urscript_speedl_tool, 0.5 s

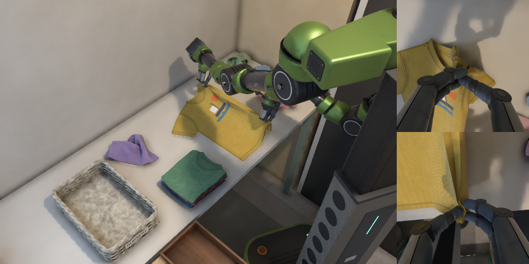R 311 1135 1188, 2 100 2, 69 -2 73, 0, tips 0 -7 142, 12 8 144, -12 8 144. L 46 1136 1438, -2 100 -2, 69 3 73, 0, tips 0 2 140, 12 -1 143, -12 -9 145. Base. Camera 2050, 1 72 70, 100 -1 0

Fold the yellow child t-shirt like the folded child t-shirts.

speedl(in_tool([0.001, 0.016, -0.064, -0.08, 0.05, 0.07]), a=5) # right
rq_move(255) # right
set_thumb([0.000, 0.000, 0.000]) # right
set_index([0.000, 0.000, 0.000]) # right
set_middle([0.000, 0.000, 0.000]) # right
speedl(in_tool([0.001, 0.005, -0.065, -0.09, 0.00, -0.04]), a=5) # left
rq_move(255) # left
set_thumb([0.000, 0.000, 0.000]) # left
set_index([0.000, 0.000, 0.000]) # left
set_middle([0.000, 0.000, 0.000]) # left
set_base([0.000, 0.000, 0.000])
